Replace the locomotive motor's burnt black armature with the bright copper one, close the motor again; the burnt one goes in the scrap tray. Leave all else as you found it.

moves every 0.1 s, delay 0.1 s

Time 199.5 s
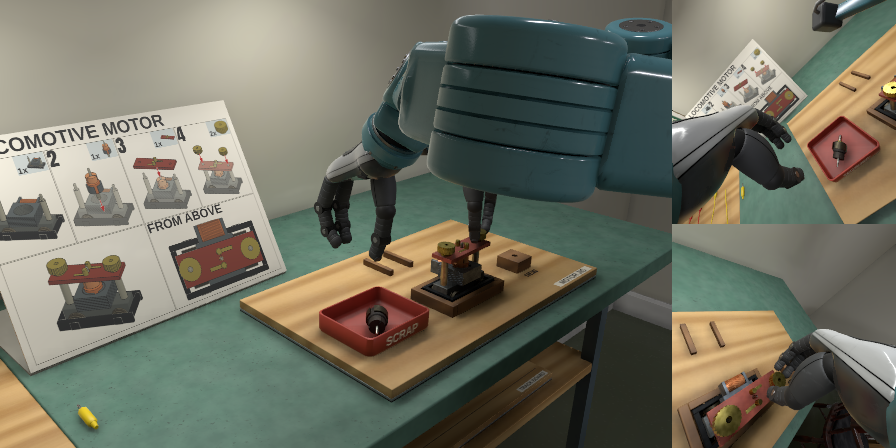C521 R553588476499600500516500599026t515526624i524567625m506567624e609524492 L507574429500600500568500427042t515482624i524425625m507425625e525516338

R501501499499445499500i500503500m500503500
R500500500499445500500i500503501m500503501
R500500500499444500500e537491534
R501500499500444500500
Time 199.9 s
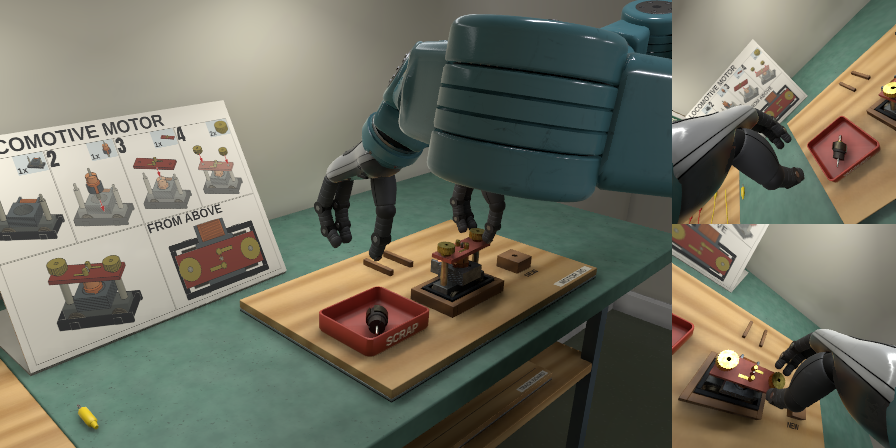C521 R553588476500600500446500584031t515523624i524570625m506570624e619521503 L507574429500600500568500427042t515482624i524425625m507425625e525516338

R500500499499444500500i499500500
R500501500499447500500e532499521
R500500502499455500500
R499499501499461500500t500499500
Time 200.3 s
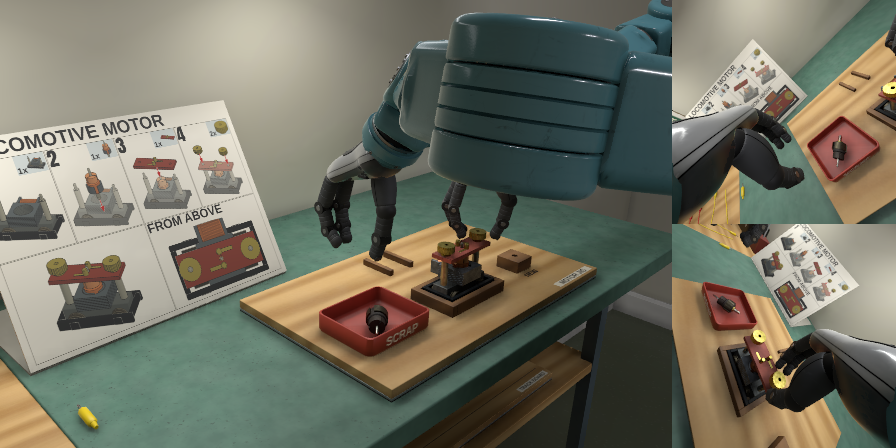C521 R554588476500600501400500508032t515523624i524571625m506571625e636519516 L507574429500600500568500427042t515482624i524425625m507425625e525516338

R499500500499464500500
R499500501499466500500
R499500501500467500500
R499500500500465501500e498536501
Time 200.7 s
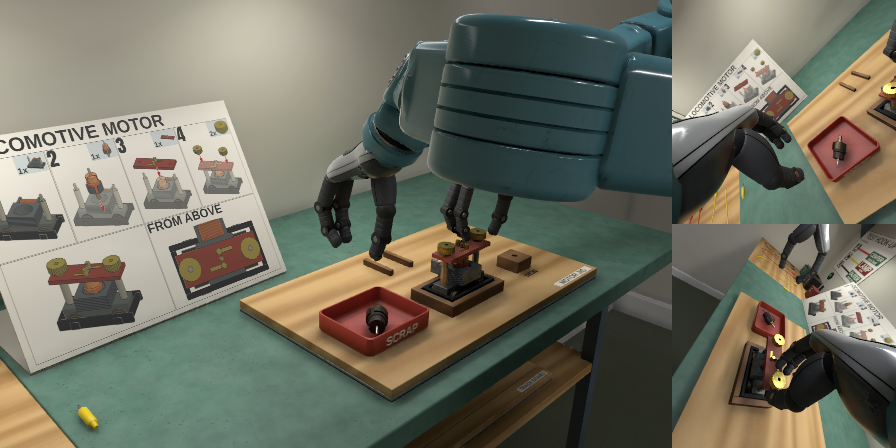C521 R554588476500600500410500457033t515522624i523571625m506571625e637521517 L507574429500600500568500427042t515482624i524425625m507425625e525516338

R499500500500460500500e492551496
R500501501500456500500e481546487
R500502500500451500500
R500501500501446500500i500499500
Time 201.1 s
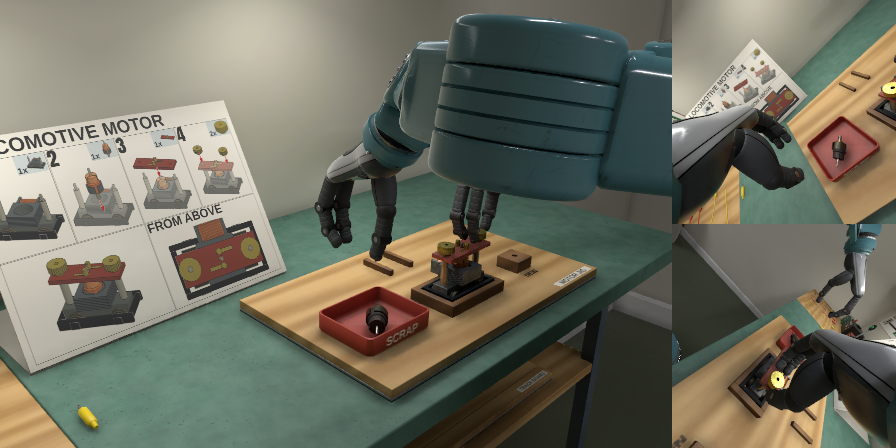C521 R553588476500600500451500413033t515522624i523571625m506571625e630539512 L507574429500600500568500427042t515482624i524425625m507425625e525516338

R500501499501451500500t500504500i500495500m500495500
R500502499501462500500
R500501500501477500500t500504500i500495500m500495500
R500500500501490499500t500504500i500495500m500495500
